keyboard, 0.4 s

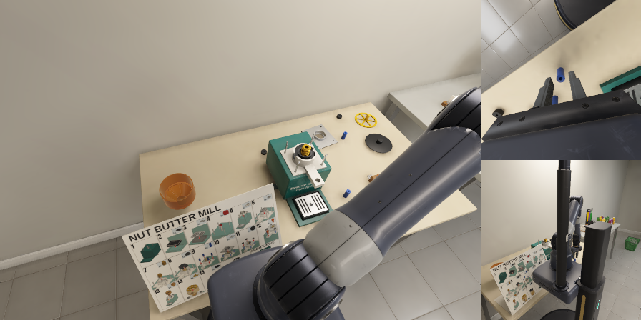R 444 796 315, 0 100 0, -100 0 -4, 32. Base. Head -17 53. Camera 850, 0 79 61, 100 0 0

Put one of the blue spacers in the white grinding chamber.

> f16
